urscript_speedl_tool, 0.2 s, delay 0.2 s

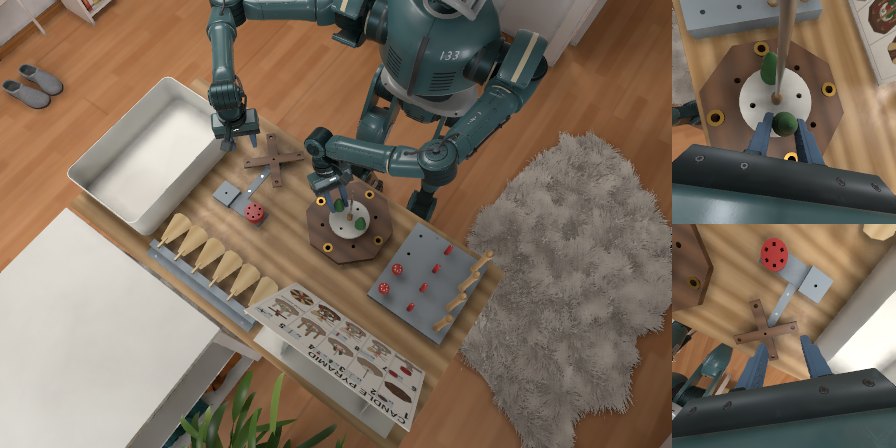R -253 1069 634, 1 100 0, -99 1 -15, 46. L 1 1180 503, 23 86 -45, -89 0 -45, 30. Base. Camera 2078, 0 94 35, 100 1 0

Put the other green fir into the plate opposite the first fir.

speedl(in_tool([0.000, 0.000, 0.000, 0.00, 0.00, 0.00]), a=5) # right
rq_move(149) # right
speedl(in_tool([-0.015, -0.001, 0.026, 0.00, 0.00, 0.00]), a=5) # left
rq_move(255) # left
set_base([0.000, 0.000, 0.00])
